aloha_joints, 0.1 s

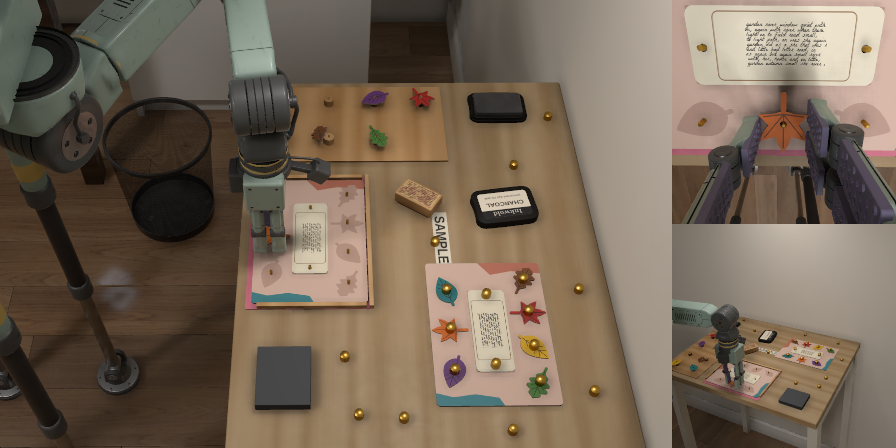R joints -61 100 76 141 73 91 -82, 514 -57 23, 0 0 -100, 1 -100 0, 34. Torso joints 567. Base. Camera 602 -820 1016, 0 61 -79, 100 0 0
[-1.070, 1.754, 1.330, 2.461, 1.266, 1.580, -1.423, 0.28, 0.567, 0.000, 0.000, 0.000]

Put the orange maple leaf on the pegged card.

[-1.069, 1.752, 1.336, 2.462, 1.272, 1.577, -1.424, 0.26, 0.567, 0.000, 0.000, 0.000]
